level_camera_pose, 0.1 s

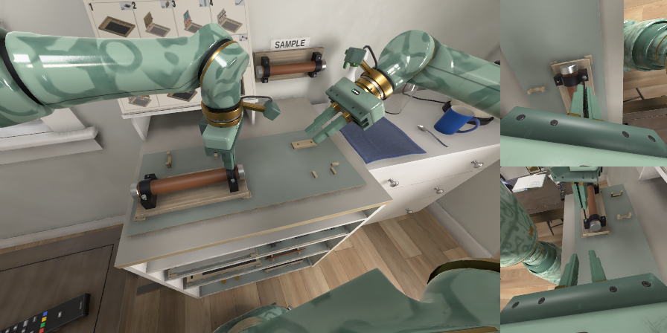R 146 261 321, -71 66 -24, -33 -1 95, 20. L -47 307 276, 0 100 1, -18 1 -98, 4. Base. Head -20 49. Camera 445, 0 76 65, 100 0 0
R537565330429566476467499595020 L488577319500600501482501402004 B500500500 E500500

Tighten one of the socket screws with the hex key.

L488577319499600501530501405000
